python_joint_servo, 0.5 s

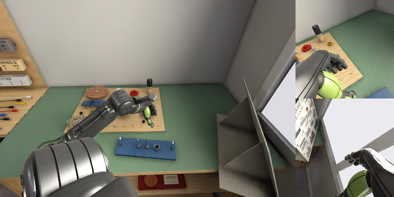R joints 101 56 -57 121 -93 101 -128, 404 -209 384, 0 -1 -100, 98 18 0, 96, tips 15 -12 123, 21 106 124, 4 106 125, -13 107 122, -28 104 102. L joints -22 43 34 131 41 -78 58, 376 417 118, 28 -31 -91, -74 -67 0, 56, tips 15 -12 125, 21 -81 126, 4 -85 126, -12 -84 122, -28 -82 109. Torso joints 463. Base. Head 52 38. Camera 75 69 594, 48 62 -62, 79 -62 0
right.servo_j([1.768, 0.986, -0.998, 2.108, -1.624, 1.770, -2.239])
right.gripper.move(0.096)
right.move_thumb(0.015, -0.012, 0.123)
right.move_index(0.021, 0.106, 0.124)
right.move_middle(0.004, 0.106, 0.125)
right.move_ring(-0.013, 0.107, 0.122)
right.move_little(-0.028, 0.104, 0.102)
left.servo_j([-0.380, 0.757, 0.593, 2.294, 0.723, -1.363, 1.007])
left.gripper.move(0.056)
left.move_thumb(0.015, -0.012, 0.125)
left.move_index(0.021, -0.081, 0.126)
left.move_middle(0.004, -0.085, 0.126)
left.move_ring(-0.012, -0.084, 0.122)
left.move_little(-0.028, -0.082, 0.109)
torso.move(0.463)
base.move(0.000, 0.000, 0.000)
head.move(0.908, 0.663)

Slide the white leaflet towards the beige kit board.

right.servo_j([1.768, 0.987, -0.997, 2.109, -1.622, 1.770, -2.239])
left.servo_j([0.036, 0.750, 0.050, 2.225, 0.478, -1.407, 1.208])
left.gripper.move(0.034)
left.move_thumb(0.016, -0.029, 0.122)
left.move_index(0.021, -0.068, 0.124)
left.move_middle(0.004, -0.073, 0.125)
left.move_ring(-0.012, -0.074, 0.122)
left.move_little(-0.028, -0.076, 0.109)
head.move(0.907, 0.663)
